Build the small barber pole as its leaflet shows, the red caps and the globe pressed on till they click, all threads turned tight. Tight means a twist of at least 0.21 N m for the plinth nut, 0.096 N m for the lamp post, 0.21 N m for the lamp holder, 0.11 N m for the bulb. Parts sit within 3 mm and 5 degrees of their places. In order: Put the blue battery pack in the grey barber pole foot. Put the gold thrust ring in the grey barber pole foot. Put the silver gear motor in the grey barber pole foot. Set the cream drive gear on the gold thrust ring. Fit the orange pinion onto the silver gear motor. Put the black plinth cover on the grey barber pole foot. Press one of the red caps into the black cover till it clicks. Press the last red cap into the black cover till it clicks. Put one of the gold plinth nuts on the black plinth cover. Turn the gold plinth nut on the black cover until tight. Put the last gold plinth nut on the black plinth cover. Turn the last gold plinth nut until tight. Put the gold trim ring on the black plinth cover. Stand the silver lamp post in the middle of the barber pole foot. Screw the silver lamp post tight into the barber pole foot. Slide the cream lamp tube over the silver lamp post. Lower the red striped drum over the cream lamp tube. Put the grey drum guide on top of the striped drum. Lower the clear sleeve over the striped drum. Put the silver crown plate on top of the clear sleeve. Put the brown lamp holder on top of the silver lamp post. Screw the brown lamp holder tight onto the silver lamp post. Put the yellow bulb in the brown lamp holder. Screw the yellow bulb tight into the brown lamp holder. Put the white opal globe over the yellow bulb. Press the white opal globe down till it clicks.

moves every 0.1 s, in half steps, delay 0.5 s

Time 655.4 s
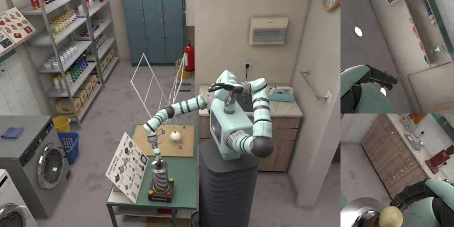C535 R461791545500600501534501406034t512516605i520562605m506562606e479764632 L541658502430521432569544443081t513510603i518411604m503410605e580691454

R503496504502496502500
R501496506
Rt500502500i500498500m500497500
Rt500505500i500495500m500494500
R503498504t500505500
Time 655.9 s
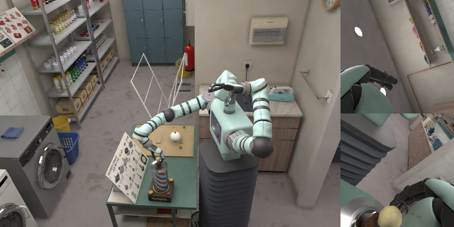C535 R462791544501600499591499459034t512516605i520562605m506562606e479756612 L541659501430521432569544443081t513510603i518411604m503410605e580691454

Rt500505500i500495500m500494500
R503496504500504500500t501502499i500499499m500498499
R503496504500508500500t501508498i500497499m499497498
R501498506500514500500t501513497i499495499m499495498
R501496506500544500500t502515497i499494499m499494498
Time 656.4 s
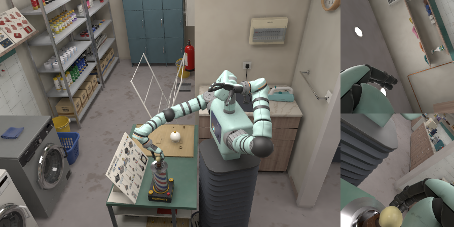C535 R462791545500600500591500459028t512519605i520560605m506559606e479756611 L541658502430521432569544443081t513510603i518411604m503410605e580691454

R503496504500580500500t502514497i499493499
R503496504500598500500m500493498
R503496504498604500500e505530581
R503498504498604500500i499493498
R503498504498604500500
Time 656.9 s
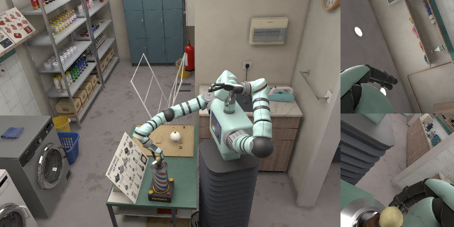C535 R462791545500600500586500450025t512520604i520559605m505557605e478757613 L541659502430521432569544443081t513510603i518411604m503410605e580691454

R502498502498602500500e502496536
R504498501498602500500
R504496501498604500500
R504496501498604500500
R504498501500602502500
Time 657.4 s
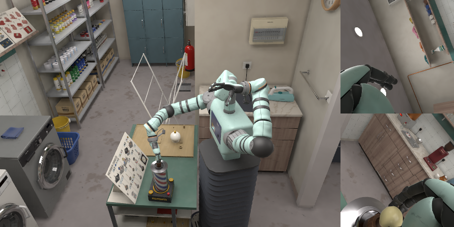C535 R461791545500600501511501401024t512521604i520558605m505557605e478763633 L542658502430521432569544443081t513510603i518411604m503410605e580691454

R504496499500604502500e490466435
R502496500500604502500
R502498500500600502500
R502496500500568502500t504514497
R500496500500528502500
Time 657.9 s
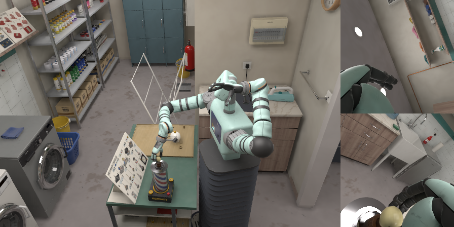C535 R462791545501600500424501435024t512521604i520558605m505557605e477758636 L541658502430521432569544443081t513510603i518411604m503410605e580691454

R500496502
hold
Rt503512497i499494499m500494498
Rt501505499i499498499m500498499
Rt499500500i500501500m500501500
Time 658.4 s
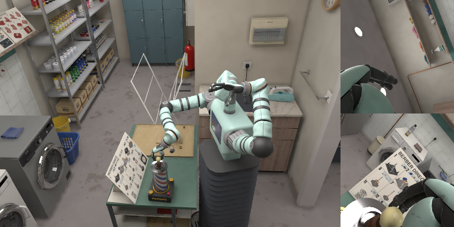C535 R462791545500600500400500508024t511520604i520558605m505557605e476747618 L542658502430521432569544443081t513510603i518411604m503410605e580691454

Rt499499500m500502500
Rt500498500i500502500m500502500
Rt500498500i500502500m500502500
Rt501497500i500503500m500503500
Ri500501500
Rt501499500m500503500
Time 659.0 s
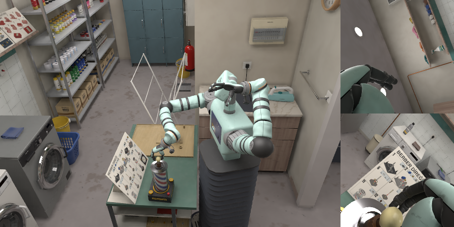C535 R462791545500600500400500508027t511519605i520559605m505558606e476746617 L542658502430521432569544443081t513510603i518411604m503410605e580691454

Ri500501500m500501500
hold
R503496504500498500500t501501500
R503496504500492500500
R502498502500458500500
R503498504500420500500
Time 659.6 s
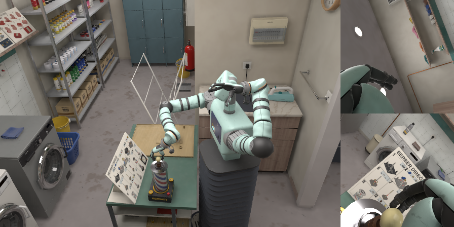C535 R462791545500600500400500508034t512516605i520561605m505562606e476746617 L541659502430521432569544443081t513510603i518411604m503410605e580691454

R501498506500400500500
R501498506500396500500
R501498504498396500500
R500498502498396500500
R500498502498394500500
R500496500500394498500e506518501
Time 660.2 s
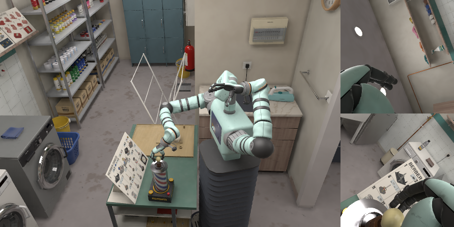C535 R462791544500600501403500477033t512516605i520562605m505562606e476753625 L542659501430521432569544443081t513510603i518411604m503410605e580691454

R500496500500396498500
R502498500500396498500
R502498502500396498500
R502496502498396498500
R502496502500396500500
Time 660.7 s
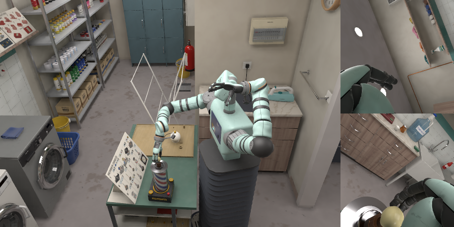C535 R462791545499600501466501406033t512516605i520562605m505562606e478761638 L542658502430521432569544443081t513510603i518411604m503410605e580691454

R502496502500400502500
R502496502500432502500
R502496502502472502500
hold
hold
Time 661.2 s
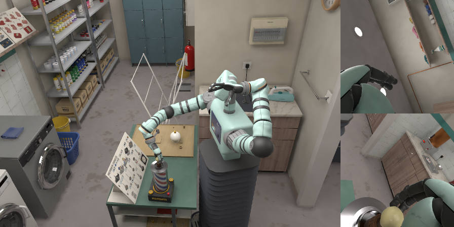C535 R462791545500600500560500420033t512517605i520562605m505562606e478761625 L541659502430521432569544443081t513510603i518411604m503410605e580691454

hold
hold
R502498502
R505498503
hold
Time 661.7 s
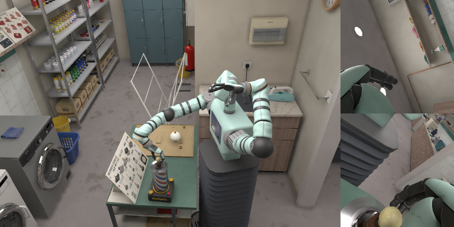C535 R462791544500600500592500460033t512517605i520562605m505562606e479755611 L542659501430521432569544443081t513510603i518411604m503410605e580691454

hold
hold
Rt500502500i500499500m500498500
Rt500506500i500496500m500494500
R502498502498502500500
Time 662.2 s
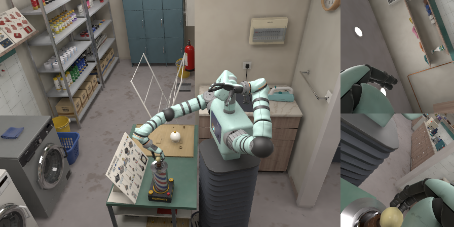C535 R462791545500600500591501459033t512517605i520562605m505562606e478755612 L541658502430521432569544443081t513510603i518411604m503410605e580691454

R502496502498504500500t500505500i500496500m500494500
R502496502500508500500t500500499i500496500m500500499
R502498502500518500500i500496500
R503498504500552500500t500505499i499500500m500496499
R501498504500586500500t501511498i499498499m500494498e498538576
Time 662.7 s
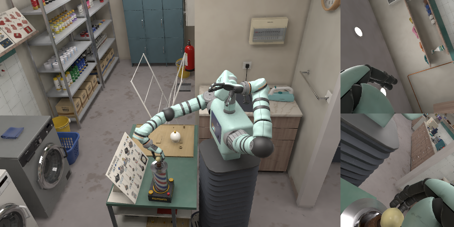C535 R462791545500600500591501459030t513518605i520561605m505560606e478755612 L541658502430521432569544443081t513510603i518411604m503410605e580691454

R501496506498600498500t502514497i499497499m500493498
R501496506498602498500t502514497i499495499m500493498
R503498504498602500500t502514497i499494499m500492498
R503498504498604500500t502514497m500491497e503498553
R503496504498604500500i499493498
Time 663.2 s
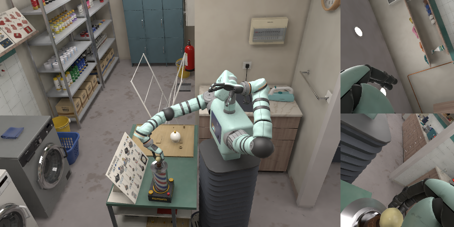C535 R462791545499600501581501441027t512518604i520557605m505558605e478758618 L542659502430521432569544443081t513510603i518411604m503410605e580691454

R502498502498602500500m500490497e497482513
R502498502498602500500
R503496504500604500500e491478469
R503496504500604500500
R502498502500604502500
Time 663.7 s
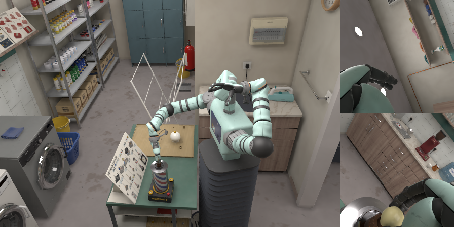C535 R462791545500600501498501400025t513521604i520558605m505558606e478762637 L541658502430521432569544443081t513510603i518411604m503410605e580691454

R502498502500604502500
R502496502500596502500
R502496502502560502500
R501496504502522502500
hold
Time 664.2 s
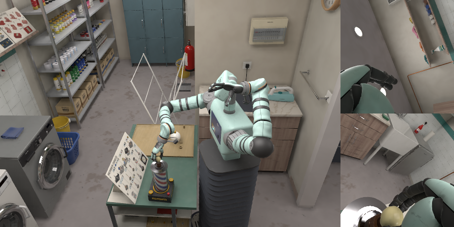C535 R462791545501600500416501446024t513521604i520558605m506558606e477756632 L541659502430521432569544443081t513510603i518411604m503410605e580691454

hold
R503496504t500511497i500495499m499493497
Rt500504499i500498499m500498499
Rt500499500i500501500m500501500
Rt500499500m501502500
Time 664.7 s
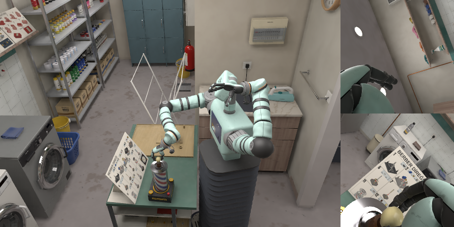C535 R462792545500600500400500509024t513521605i520558605m506558606e476745618 L542659501430521432569544443081t513510603i518411604m503410605e580691454

Rt500498500i500502500m500502500
Rt500498500i500503500m500502500
Rt500497500i500503500m500503500
Rm500503500
Ri499500500
R500498502500496500500i500499500
R500498502500486500500m500500499
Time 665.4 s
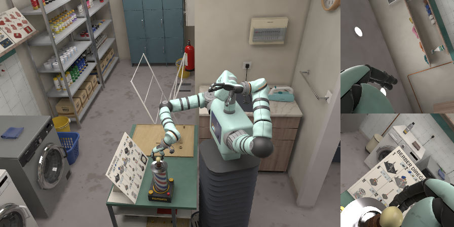C535 R462791545500600500400500509030t513518605i520561605m506560606e476745617 L542659502430521432569544443081t513510603i518411604m503410605e580691454

R503496504500452500500t499500500
R503496504498416500500
R501498506498398500500i500501500
R501498506498396500500
R501496504498396500500
R500496502500394500500
